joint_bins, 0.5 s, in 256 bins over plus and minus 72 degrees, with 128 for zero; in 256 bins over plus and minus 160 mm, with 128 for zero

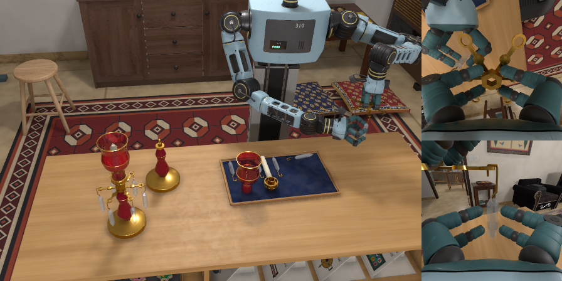R joints 29 -10 -51 64 106 -27 0, 467 276 183, 23 97 0, 97 -23 1, 23, tips 19 -20 109, 19 20 109, -19 20 109, -19 -19 109. L joints 57 67 -47 122 -94 107 -143, 397 278 245, 0 0 -100, -97 23 0, 22, tips 19 19 109, 19 -19 109, -19 -19 109, -19 19 109. Torso joints 679. Base. Camera 1699 -316 1118, -78 0 -62, 0 100 1

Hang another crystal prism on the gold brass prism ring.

129 142 121 144 122 132 148 59 128 128 128 128 128 128 128 128 128 128 128 128 128 128 128 128 128 128 128 15 128 128 128 128 129 127 128 129 127 128 128 128 128 128 128 128
